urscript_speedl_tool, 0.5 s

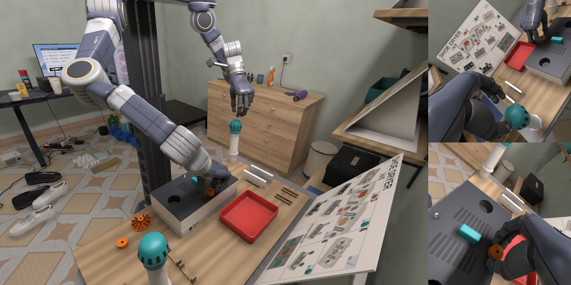R 4 426 473, 0 100 0, 68 0 73, 22, tips 18 27 125, 24 64 125, 6 64 125, -10 42 57, -22 42 52. L 100 278 765, 0 100 0, -37 0 93, 36, tips 15 -21 125, 24 -72 125, 6 -72 126, -10 -41 66, -22 -39 59. Base. Camera 529, 2 48 88, 100 -4 0

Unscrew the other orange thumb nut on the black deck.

speedl(in_tool([0.000, 0.000, -0.003, 0.00, 0.00, 0.02]), a=5) # right
rq_move(138) # right
set_thumb([-0.003, -0.022, -0.001]) # right
set_index([0.000, 0.024, 0.000]) # right
set_middle([0.000, 0.021, 0.000]) # right
set_ring([0.001, -0.003, 0.013]) # right
set_little([-0.001, -0.003, 0.009]) # right
speedl(in_tool([-0.001, -0.001, 0.000, 0.00, 0.00, 0.00]), a=5) # left
rq_move(161) # left
set_thumb([0.000, 0.000, 0.000]) # left
set_index([0.000, 0.000, 0.000]) # left
set_middle([0.000, 0.000, 0.000]) # left
set_ring([0.000, 0.000, 0.000]) # left
set_little([0.000, 0.000, 0.000]) # left
set_base([0.000, 0.000, 0.000])
